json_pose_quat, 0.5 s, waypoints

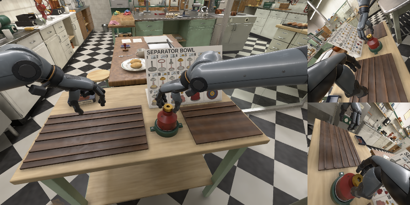R 547 -28 131, -1 0 -100, 53 85 0, 45, tips 17 16 123, 26 77 125, 6 77 125, -15 77 121. L 490 251 171, 1 -1 -100, -70 71 -2, 58, tips 17 -9 124, 27 -84 125, 6 -84 125, -13 -40 66. Base. Head 3 40. Camera 135 5 494, 77 4 -64, 6 -100 0
{"right": {"position": [0.547, -0.028, 0.131], "rotation": [0.005, -0.275, -0.961, 0.000], "gripper": 0.045, "thumb": [0.017, 0.016, 0.123], "index": [0.026, 0.077, 0.125], "middle": [0.006, 0.077, 0.125], "ring": [-0.015, 0.077, 0.121]}, "left": {"position": [0.490, 0.251, 0.171], "rotation": [0.001, -0.378, 0.926, -0.008], "gripper": 0.058, "thumb": [0.017, -0.009, 0.124], "index": [0.027, -0.084, 0.125], "middle": [0.006, -0.084, 0.125], "ring": [-0.013, -0.040, 0.066]}, "base": [0.000, 0.000, 0.000], "head": [0.058, 0.693]}

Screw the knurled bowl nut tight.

{"right": {"position": [0.549, -0.032, 0.131], "rotation": [0.003, 0.164, -0.986, 0.000], "thumb": [0.017, 0.015, 0.123]}, "left": {"position": [0.491, 0.252, 0.172], "middle": [0.006, -0.085, 0.124]}, "head": [0.056, 0.693]}
